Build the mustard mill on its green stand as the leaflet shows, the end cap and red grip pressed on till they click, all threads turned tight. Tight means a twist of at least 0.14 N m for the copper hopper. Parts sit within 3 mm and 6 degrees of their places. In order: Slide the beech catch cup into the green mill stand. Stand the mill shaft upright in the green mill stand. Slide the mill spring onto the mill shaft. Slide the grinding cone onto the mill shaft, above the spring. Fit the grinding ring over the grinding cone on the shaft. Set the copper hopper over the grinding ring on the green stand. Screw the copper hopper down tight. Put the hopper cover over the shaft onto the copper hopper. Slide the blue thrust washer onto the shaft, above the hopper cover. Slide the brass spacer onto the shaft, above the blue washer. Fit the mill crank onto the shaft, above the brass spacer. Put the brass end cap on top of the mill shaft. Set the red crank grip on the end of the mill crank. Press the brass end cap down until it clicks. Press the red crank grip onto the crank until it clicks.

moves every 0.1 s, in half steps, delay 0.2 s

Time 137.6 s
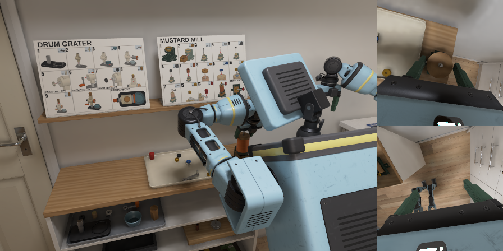C524 R659603517501600500596499526110e717582480 L569633516488587548597500525068e503590463

L494470465
L476474456
L444486455
L416502456497500500500
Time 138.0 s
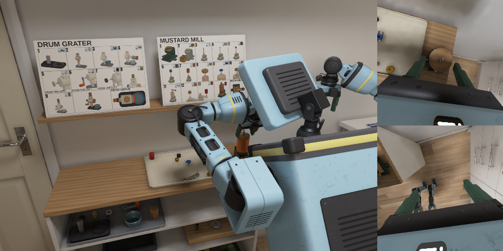C524 R659603517501600500596499526110e717582480 L569629512488587548597500525068e502588461

L402520470e418520440
L400536489
L405546506
L408554515
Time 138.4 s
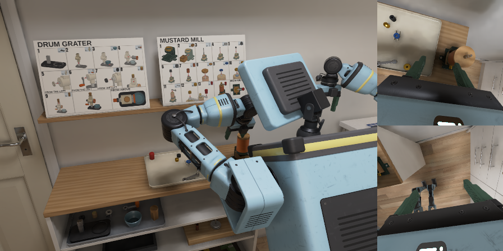C524 R659603517501600500596499526110e717582480 L552629503488587548597500525068e487590451

L410558519
L413560522
L413560522502498501500
L413560522e469532451
